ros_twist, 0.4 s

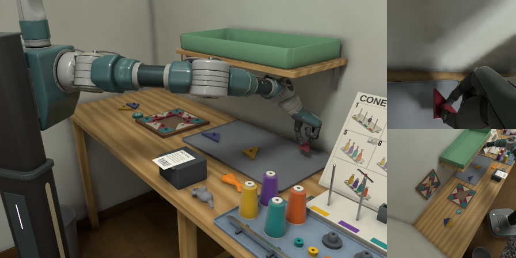R 371 -784 63, 1 -1 -100, 27 -96 1, 1, tips 15 34 124, 16 56 125, 6 44 67, -10 41 59, -21 41 54. Base. Camera -732 -727 558, 88 28 -39, 29 -96 -3

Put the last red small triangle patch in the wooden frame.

twist: {linear: {x: 0.068, y: 0.257, z: 0.001}, angular: {x: 0.01, y: 0.00, z: 0.11}}
gripper: {position: 0.001}
thumb: {thumb_x: 0.001, thumb_y: 0.006, thumb_z: -0.002}
index: {index_x: 0.001, index_y: -0.006, index_z: 0.000}
middle: {middle_x: 0.000, middle_y: 0.003, middle_z: -0.006}
ring: {ring_x: 0.000, ring_y: 0.002, ring_z: -0.003}
little: {little_x: -0.003, little_y: 0.002, little_z: -0.007}
cmd_vel: {linear: {x: 0.000, y: 0.000}, angular: {z: 0.000}}
